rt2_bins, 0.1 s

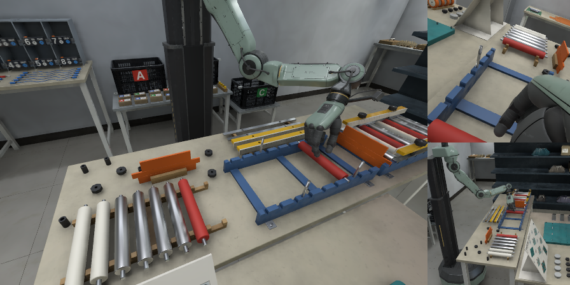R 653 176 81, 31 -1 -95, -9 -100 -2, 18, tips 20 30 149, 21 82 150, 8 52 85, -13 49 75. Base. Camera 937 -402 487, -71 38 -59, 46 89 2

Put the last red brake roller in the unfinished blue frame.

0 128 115 131 125 130 128 214 128 128 128 128 128 128 128 128 128 128 128 128 128 128 128
